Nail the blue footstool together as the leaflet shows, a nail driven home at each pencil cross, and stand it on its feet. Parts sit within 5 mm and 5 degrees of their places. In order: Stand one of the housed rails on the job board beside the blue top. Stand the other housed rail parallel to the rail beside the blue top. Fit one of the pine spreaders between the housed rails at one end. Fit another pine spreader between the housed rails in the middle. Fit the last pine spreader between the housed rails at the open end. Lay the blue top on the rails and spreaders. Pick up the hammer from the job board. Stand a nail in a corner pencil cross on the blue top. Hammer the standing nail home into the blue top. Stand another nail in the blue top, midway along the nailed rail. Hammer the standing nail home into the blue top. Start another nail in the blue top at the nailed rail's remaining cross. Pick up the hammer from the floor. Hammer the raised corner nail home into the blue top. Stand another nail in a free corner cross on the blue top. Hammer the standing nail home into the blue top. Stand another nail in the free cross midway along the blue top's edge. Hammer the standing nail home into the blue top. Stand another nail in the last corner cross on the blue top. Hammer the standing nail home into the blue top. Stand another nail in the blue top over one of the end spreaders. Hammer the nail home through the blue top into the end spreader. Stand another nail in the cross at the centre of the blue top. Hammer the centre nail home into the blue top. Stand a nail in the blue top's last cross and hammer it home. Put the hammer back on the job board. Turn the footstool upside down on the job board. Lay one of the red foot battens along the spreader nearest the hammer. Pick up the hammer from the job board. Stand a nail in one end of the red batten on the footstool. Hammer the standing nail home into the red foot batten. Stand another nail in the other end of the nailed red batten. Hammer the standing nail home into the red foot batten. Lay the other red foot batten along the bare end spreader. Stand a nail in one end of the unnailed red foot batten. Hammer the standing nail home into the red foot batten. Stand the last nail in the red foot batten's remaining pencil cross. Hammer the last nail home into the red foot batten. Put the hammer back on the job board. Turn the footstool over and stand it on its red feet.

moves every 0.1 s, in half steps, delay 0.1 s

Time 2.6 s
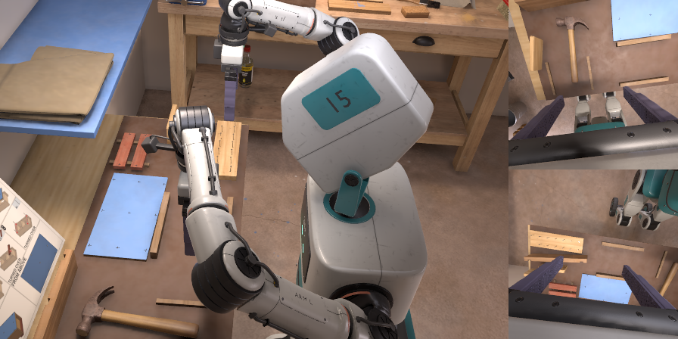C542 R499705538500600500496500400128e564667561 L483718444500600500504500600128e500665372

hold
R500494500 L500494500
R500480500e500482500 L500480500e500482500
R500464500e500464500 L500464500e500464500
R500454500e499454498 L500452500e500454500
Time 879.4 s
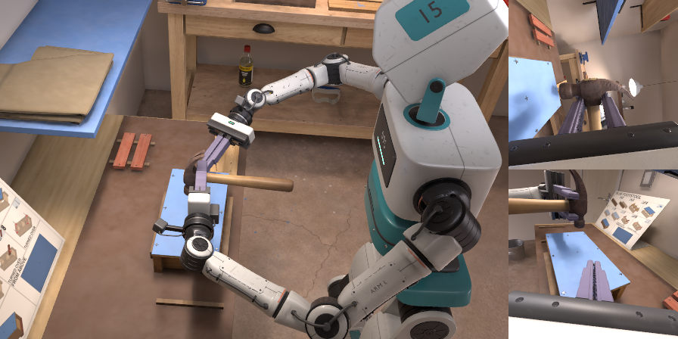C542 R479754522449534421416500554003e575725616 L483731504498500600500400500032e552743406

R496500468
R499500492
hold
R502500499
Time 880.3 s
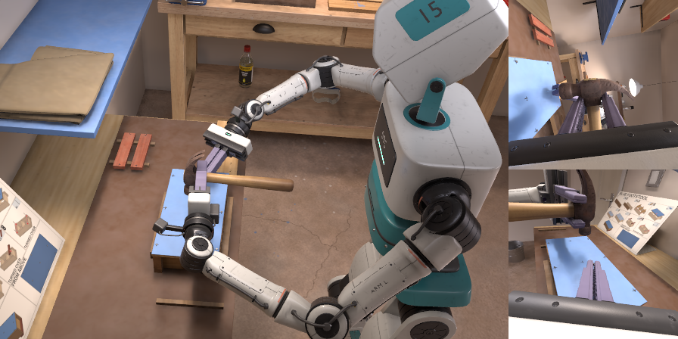C542 R478754512449534421416500555003e570724613 L483731504498500600500400500032e552743406

R495502437
R496506447
R498508461
R500506479
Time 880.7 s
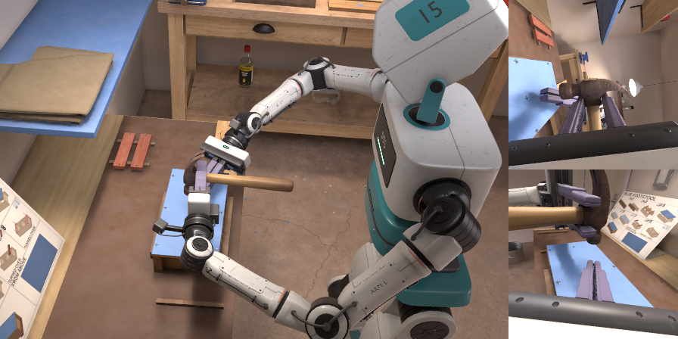C542 R477756500449534421416500555003e563723607 L483731504498500600500400500032e552743406

R500504494
R501504502
R501506502
R501510502
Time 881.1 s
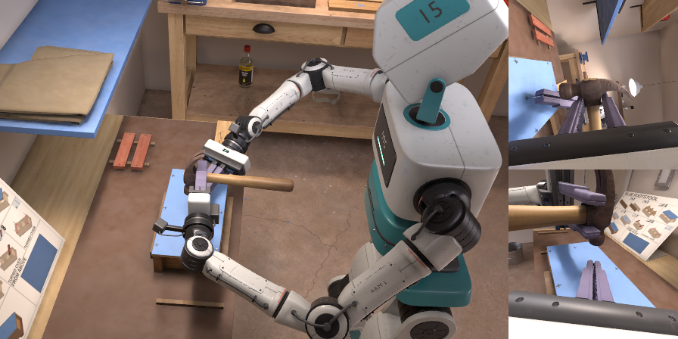C542 R477756499449534421416500555003e562723607 L483730504498500600500400500032e552743406

R501514502502498499500
R501520502
R503524501 L500498500
R503528501
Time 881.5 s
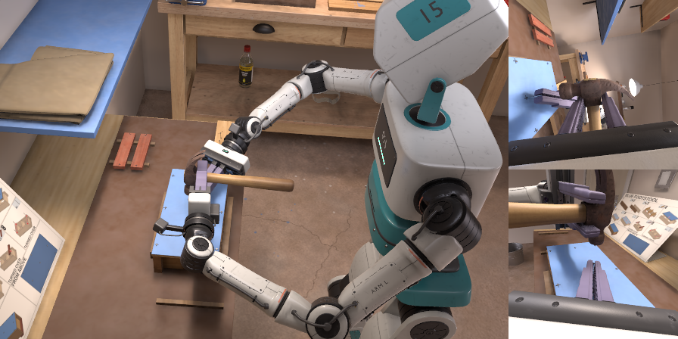C542 R477757499449532421416499554004e563725606 L483730504498500600500400500032e552743406

R503526503503500497505
R503522503
R503516501503500497505
hold
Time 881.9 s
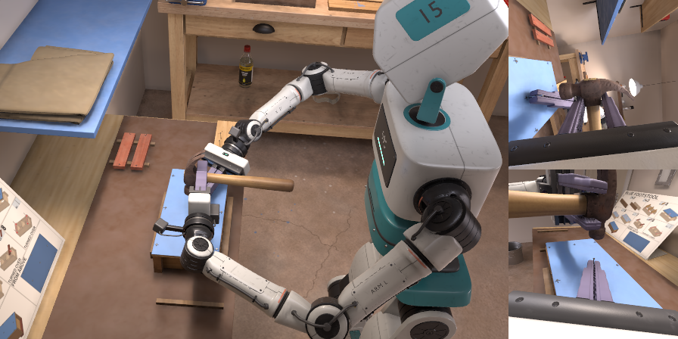C542 R476759500448533421416500555002e563726606 L483731504498500600500400500032e552743406

hold
hold
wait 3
L503432495529502518500
L505378488555502533500
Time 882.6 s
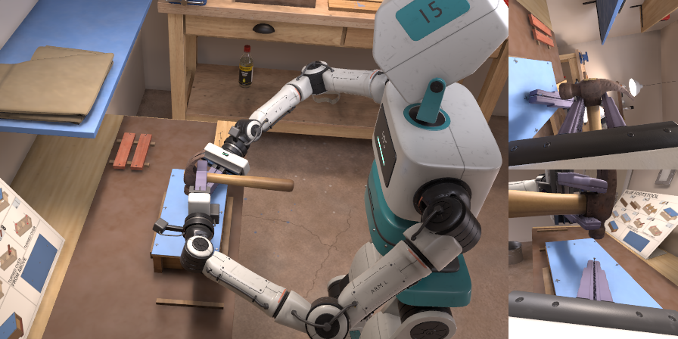C542 R476759500448534421416500555002e563725606 L483729504498498600502400498032e552744408

L505410488541502525500
L499492498509500503500
L485640519470500464500e507502487
L479732528448500441500e503500491
